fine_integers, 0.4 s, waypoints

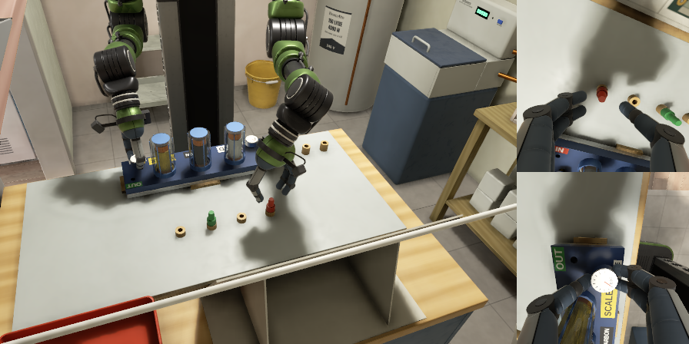R 421 -232 67, 2 0 -100, -98 -21 -2, 26, tips 0 -21 143, 12 21 145, -12 21 145. L 618 60 85, 1 0 -100, 32 -95 0, 46, tips 0 32 146, 12 -31 147, -12 -31 147. Base. Camera 1239 -172 722, -72 23 -66, 26 96 5
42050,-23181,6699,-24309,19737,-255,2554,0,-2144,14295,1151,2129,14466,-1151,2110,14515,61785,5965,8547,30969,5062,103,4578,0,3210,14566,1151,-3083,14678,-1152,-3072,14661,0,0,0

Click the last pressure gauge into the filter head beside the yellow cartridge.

41917,-23179,6454,-24393,19762,-24,1111,0,-364,13692,1151,627,14065,-1151,608,14120,61963,5869,8478,30986,5067,78,4607,0,3202,14571,1151,-3113,14701,-1152,-3061,14653,3,2,1
